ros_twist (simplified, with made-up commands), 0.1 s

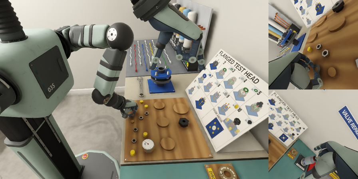R 508 -106 427, -1 0 -100, 100 1 -1, 61, tips 13 -11 103, 13 89 104, 5 37 62, -9 34 56. L 349 151 5, 3 3 -100, -60 -80 -4, 8, tips 14 -24 90, 15 -53 92, 5 -36 56, -8 -34 51. Base. Camera 464 -390 573, -14 79 -59, 99 13 -6

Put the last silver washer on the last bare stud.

right_twist: {linear: {x: 0.000, y: 0.000, z: 0.000}, angular: {x: 0.00, y: 0.00, z: 0.00}}
right_gripper: {position: 0.061}
right_thumb: {thumb_x: 0.000, thumb_y: 0.000, thumb_z: 0.000}
right_index: {index_x: 0.000, index_y: 0.000, index_z: 0.000}
right_middle: {middle_x: 0.000, middle_y: 0.000, middle_z: 0.000}
right_ring: {ring_x: 0.000, ring_y: 0.000, ring_z: 0.000}
left_twist: {linear: {x: 0.002, y: 0.001, z: 0.019}, angular: {x: 0.00, y: 0.00, z: 0.00}}
left_gripper: {position: 0.000}
left_thumb: {thumb_x: 0.000, thumb_y: 0.000, thumb_z: 0.000}
left_index: {index_x: 0.000, index_y: 0.000, index_z: 0.000}
left_middle: {middle_x: 0.000, middle_y: -0.010, middle_z: -0.009}
left_ring: {ring_x: 0.000, ring_y: -0.010, ring_z: -0.006}
cmd_vel: {linear: {x: 0.000, y: 0.000}, angular: {z: 0.00}}
